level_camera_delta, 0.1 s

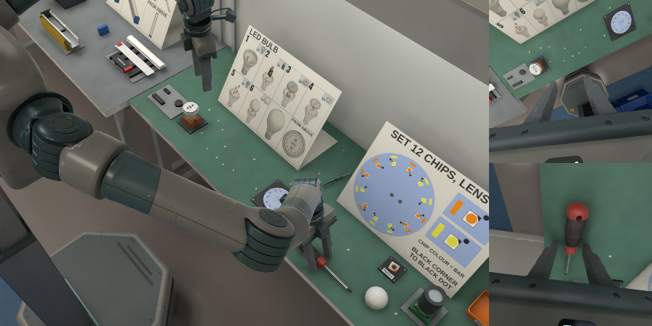R 219 1255 612, 23 93 -27, 76 0 65, 51. L -113 924 999, 0 100 1, 38 1 -93, 56. Base. Camera 1277, 0 79 61, 100 0 0

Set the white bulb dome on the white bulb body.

R502469498503507497500 L500500500500500500500 B500500500
